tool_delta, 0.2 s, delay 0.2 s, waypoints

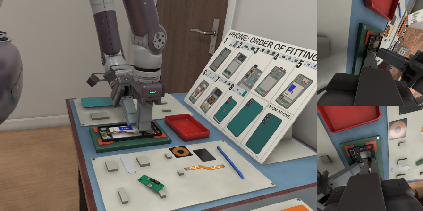R -12 322 644, 1 100 1, 36 0 -93, 9. L -43 334 685, 36 59 -72, 28 -81 -52, 0. Base. Camera 362, 3 38 92, 100 -8 0

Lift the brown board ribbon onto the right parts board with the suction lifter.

R501500486500500499491 L500498502502500501501 B500500500
